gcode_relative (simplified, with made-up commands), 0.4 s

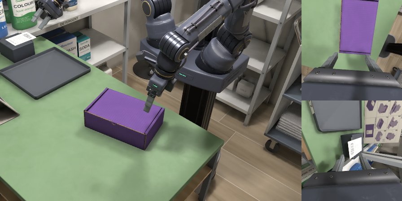R 416 -633 119, 81 -1 -59, 59 -1 81, 46. L 550 170 182, 5 -20 -98, -97 -24 0, 86. Base. Camera 1268 660 881, -64 -44 -63, -62 78 8

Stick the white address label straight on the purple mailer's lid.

T1 G91 G1 X14.6 Y0.2 Z-11.4 A-0.1 B-0.2 C-0.2 S46.1
T2 G91 G1 X-0.4 Y-0.1 Z0.1 A0.1 B0.1 C0.0 S45.8
